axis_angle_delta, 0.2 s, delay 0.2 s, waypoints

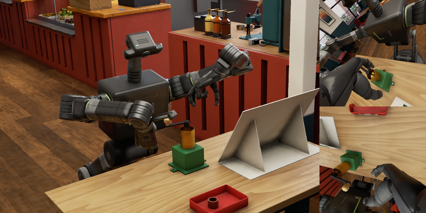R 460 -170 1051, -81 56 -18, 18 -5 -98, 73, tips 15 3 124, 24 91 126, 6 91 125, -10 40 66, -22 39 60. L 420 108 1092, 1 0 -100, 66 75 0, 73, tips 15 -3 125, 24 -91 126, 6 -92 125, -10 -40 66, -21 -39 60. Base. Camera 1904 -1037 1736, -80 50 -33, 55 84 -6

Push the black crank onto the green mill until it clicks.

right gripper: 7.3; thumb: 0.0 0.0 0.0; index: 0.0 0.0 0.0; middle: 0.0 0.0 0.0; ring: 0.0 0.0 0.0; little: 0.1 0.0 0.0
left position: -0.5 7.3 0.4; rotation: -0.06 0.99 -0.16 0.4; gripper: 7.3; thumb: 0.0 0.0 0.0; index: 0.0 0.0 0.0; middle: 0.0 0.0 0.0; ring: 0.0 0.0 0.0; little: 0.1 0.0 -0.1
base: 0.0 0.0 0.0
